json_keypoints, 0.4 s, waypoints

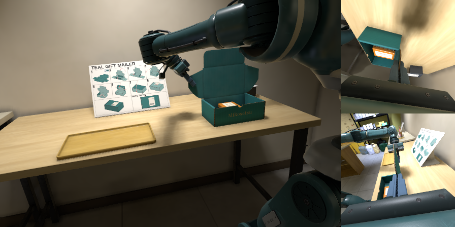R 576 -43 280, 1 95 -32, 100 0 3, 2. L 576 223 168, 0 -61 -79, 100 0 -1, 2. Base. Camera -390 519 380, 93 -17 -33, -21 -97 -8
{"right": {"points": [575.0, -156.2, 319.2, 565.0, -42.7, 280.1, 586.9, -42.7, 280.7]}, "left": {"points": [576.1, 297.1, 262.8, 587.0, 223.6, 168.0, 564.7, 223.4, 168.1]}, "base": [0.0, 0.0, 0.000]}

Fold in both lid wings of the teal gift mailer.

{"right": {"points": [531.4, -156.9, 303.5, 545.7, -43.3, 266.4, 562.3, -43.5, 277.5]}, "left": {"points": [575.9, 296.7, 262.9, 585.8, 223.3, 168.0, 565.8, 223.2, 168.1]}}
